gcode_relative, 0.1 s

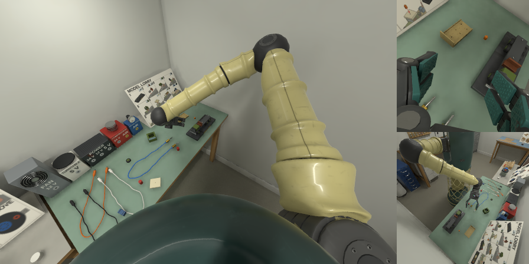R 741 -21 906, 58 -29 -76, -44 -90 1, 82. Base. Camera 126 -18 1487, 64 -15 -75, -23 -97 0

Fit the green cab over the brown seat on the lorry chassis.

G91 G1 X3.6 Y21.5 Z-1.2 A0.2 B0.2 C3.8 S82.0
